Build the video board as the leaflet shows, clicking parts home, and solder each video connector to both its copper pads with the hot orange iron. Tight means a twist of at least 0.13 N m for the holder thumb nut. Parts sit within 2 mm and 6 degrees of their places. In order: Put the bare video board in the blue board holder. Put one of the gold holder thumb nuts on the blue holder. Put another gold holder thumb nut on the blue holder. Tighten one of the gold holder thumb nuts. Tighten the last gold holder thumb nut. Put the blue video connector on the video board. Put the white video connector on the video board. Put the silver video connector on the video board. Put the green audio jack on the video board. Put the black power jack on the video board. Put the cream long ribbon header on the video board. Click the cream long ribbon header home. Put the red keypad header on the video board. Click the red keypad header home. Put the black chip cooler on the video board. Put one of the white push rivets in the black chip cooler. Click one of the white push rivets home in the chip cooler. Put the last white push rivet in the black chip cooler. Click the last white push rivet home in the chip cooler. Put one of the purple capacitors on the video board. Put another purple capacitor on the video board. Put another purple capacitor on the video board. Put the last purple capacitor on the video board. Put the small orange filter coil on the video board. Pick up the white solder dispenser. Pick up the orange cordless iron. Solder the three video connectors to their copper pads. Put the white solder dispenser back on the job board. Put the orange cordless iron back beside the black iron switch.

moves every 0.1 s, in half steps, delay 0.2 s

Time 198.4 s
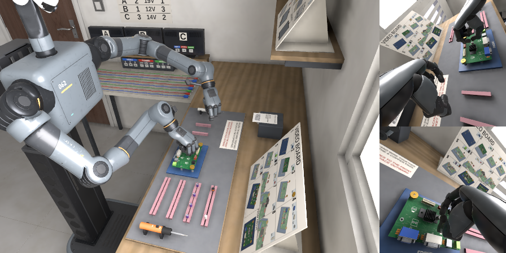C538 R486696461500600500587500450000t517538607i524552609m506544575r487540567e412655399 L513684507499600499467500594017t517477608i526431609m506456575r487460566e433617574

R500514500t501502499i500496498r500500499
R500516500i500496498m500500497r500500497
R500520498t501504497i499493496
R500522498t501509496i499491494m500500497r500500497
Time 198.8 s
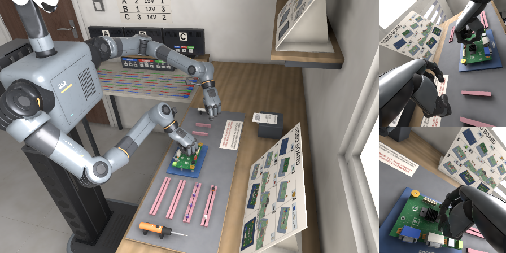C538 R486698461500600500587500450000t517540607i524551609m506544575r487540566e412656399 L512684507499600499467500594017t517477608i526431609m506456575r487460566e433617574

Rt502510496i499490494m500500497r500500497
R498518498m500500497r500500497
R498510498m500500497r500500497
R498502498m500500497r500500497
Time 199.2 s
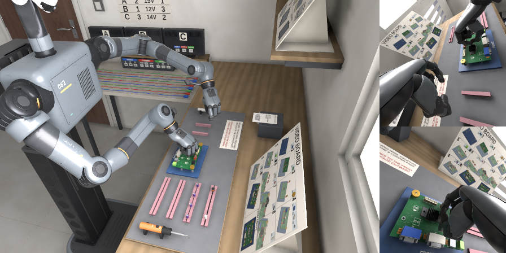C538 R486698462501600500587499450000t517541605i524549607m506544571r487540563e412656399 L512684507499600499467500594017t517477608i526431609m506456575r487460566e433617574

R500492498m500500497
R500484498m500500497r500501498
R500484498m500500497r500501498
Rm500501498
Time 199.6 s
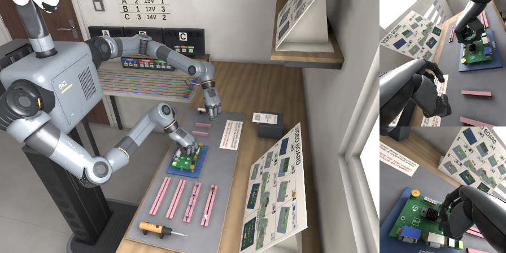C538 R486698461500600500587500450000t516541606i524549608m506544567r487540559e412656399 L513684507499600499467500594017t517477608i526431609m506456575r487460566e433617574

Rm500501498r500501499
R500500500
R500498500r500501499
R501492494
R504484479t502507497i499493496m500500499r500501499e502494479
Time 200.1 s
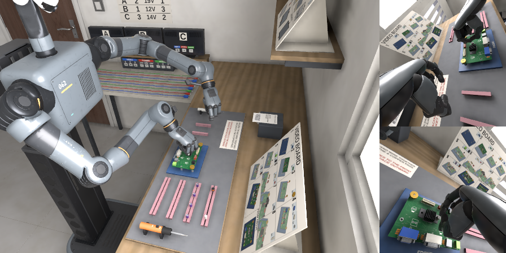C538 R486696461500600500587500450000t516541606i524549608m506545563r487542557e412656399 L513684507499600499467500594017t517477608i526431609m506456575r487460566e433617574

R511488445t502502498i500499498m500500502r500500502e496494456
R515496416t501494500i501508500m500500506r500498506e485496440
R518502399t500488502i501514501m500499510r500499507e477496431
R521500393502502500500t500489502i501513501m500499508r500499505e477492431
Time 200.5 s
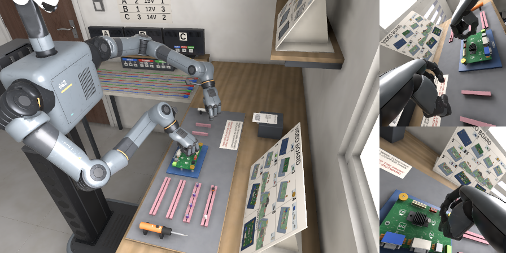C538 R487694456500600500587500450000t516541607i524549608m506545563r486543556e412655394 L513684507499600499467500594017t517477608i526431609m506456575r487460566e433617574

R521500393t500493501m500500505r500499505
R522500395500502500500i500502500m500500503r500499504
R520500395
R519500393e476480445
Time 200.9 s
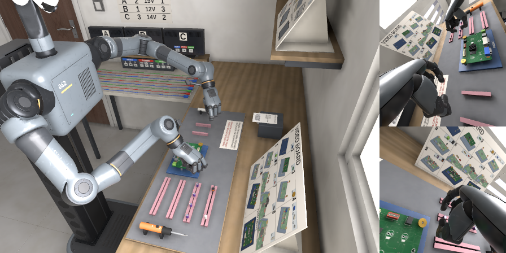C538 R492694431500600501586500449008t517529608i526564609m506544573r487540565e407653380 L513684507499600499467500594017t517477608i526431609m506456575r487460566e433617574

R521500393500502500500t501501500i500499500e478476447
R521500393e479478453
R520500397t500501500e480480459
R519502403500502500500e484480466
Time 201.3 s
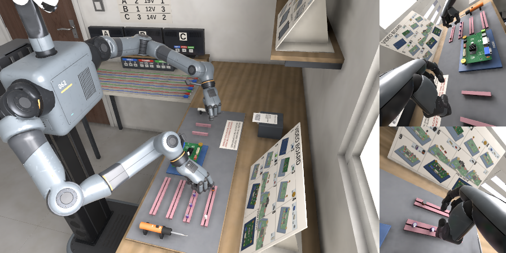C538 R497694407500600501586501448008t517529608i525563609m506544575r487540567e401649368 L513684507499600499467500594017t517477608i526431609m506456575r487460566e433617574

R514516422e486488478
R511532445e490496490
R505540471
R502536489
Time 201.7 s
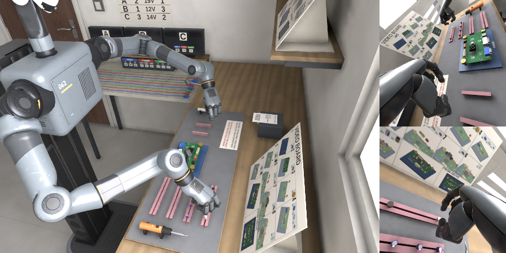C538 R501695390500600501585501448007t517530608i525563609m506544575r487540567e398646361 L513684507499600499467500594017t517477608i526431609m506456575r487460566e433617574

R500522498
R500506500
hold
hold
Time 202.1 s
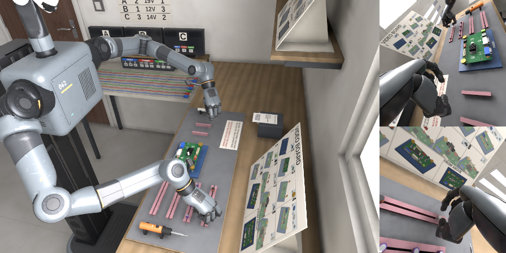C538 R501702386500600501585501448007t517530608i525563609m506544575r487540567e397647361 L513684507499600499467500594017t517477608i526431609m506456575r487460566e433617574

R500506498
R500514498
R498518500
R498516500
hold
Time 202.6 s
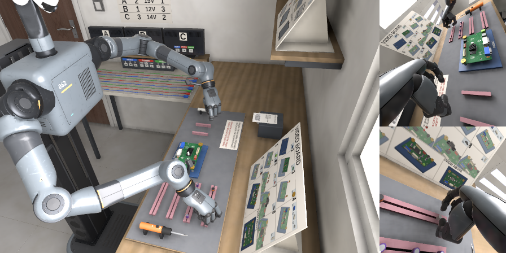C538 R501704386500600501585501448007t517530608i525563609m506544575r487540567e397647362 L513684507499600499467500594017t517477608i526431609m506456575r487460566e433617574

hold
hold
Rt500504500i499495500
hold
R500500500i499495500
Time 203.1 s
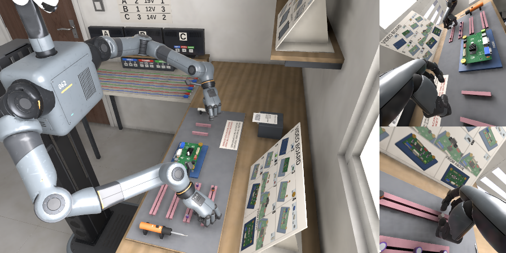C538 R501706386500600501585501448007t517530608i525563609m506544575r487540567e396648362 L513684507499600499467500594017t517477608i526431609m506456575r487460566e433617574

Rt500503500i499495500
Ri499495500
Rt500498500i500499500
Rt501501498i500498498m500500499r500500499
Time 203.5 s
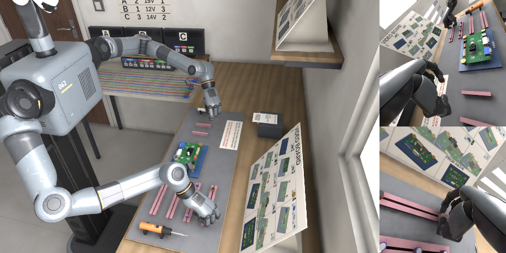C538 R501706386500600501585501448000t517534608i525557609m506544575r487540567e396648362 L513684507499600499467500594017t517477608i526431609m506456575r487460566e433617574

Rt501505497i500496497m500500497r500500497
Rt501508496i499495496
Rm500500497r500500497
R500492500t501507498i499493497m500500497r500500497
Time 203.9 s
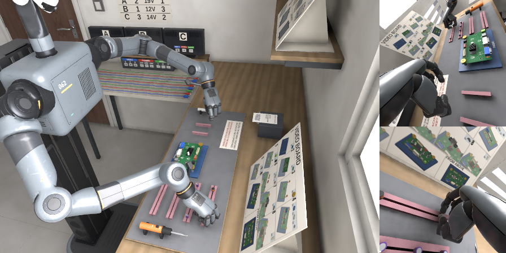C538 R501706386500600501585501448000t517534607i525555608m506544574r487540566e397648362 L513684507499600499467500594017t517477608i526431609m506456575r487460566e433617574

R500480500m500500497r500500497
R499458506t502506498m500500497r500500497
R499430514m500500497r500500497e508484486
R495430540498502500500e513488496
